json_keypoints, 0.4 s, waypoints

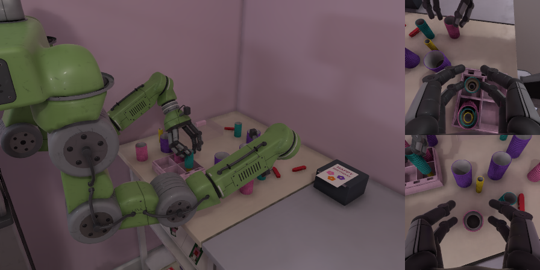R 576 -124 77, 17 62 -76, 96 -26 0, 61, tips 18 -38 147, 18 38 147, -18 39 146, -18 -39 146. L 476 48 98, 8 -64 -77, -99 -12 0, 27, tips 18 21 146, 18 -21 146, -18 -22 147, -18 22 146. Base. Camera -31 -724 654, 51 72 -47, 81 -58 1
{"right": {"points": [555.2, -198.3, 168.3, 536.6, -112.9, 76.7, 614.7, -134.2, 76.7], "thumb": [18.4, -38.4, 146.6], "index": [18.4, 38.4, 146.8], "middle": [-18.4, 38.8, 146.5], "ring": [-18.4, -38.7, 146.3]}, "left": {"points": [466.7, 124.8, 190.1, 452.9, 45.5, 98.1, 499.1, 51.1, 98.1], "thumb": [18.4, 21.4, 146.2], "index": [18.4, -21.2, 146.3], "middle": [-18.4, -22.0, 146.7], "ring": [-18.4, 21.8, 146.1]}, "base": [0.0, 0.0, 0.000]}

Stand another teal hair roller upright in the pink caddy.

{"right": {"points": [555.3, -198.4, 158.3, 536.8, -113.0, 66.6, 615.2, -134.4, 66.8], "thumb": [18.4, -38.6, 146.7], "index": [18.4, 38.9, 146.8], "middle": [-18.4, 39.1, 146.5], "ring": [-18.4, -39.0, 146.3]}, "left": {"points": [466.4, 124.5, 163.6, 453.0, 45.2, 71.5, 499.1, 50.8, 71.6], "index": [18.4, -21.2, 147.1], "middle": [-18.4, -18.1, 145.7], "ring": [-18.4, 18.1, 144.9]}, "base": [0.2, 0.0, 0.000]}
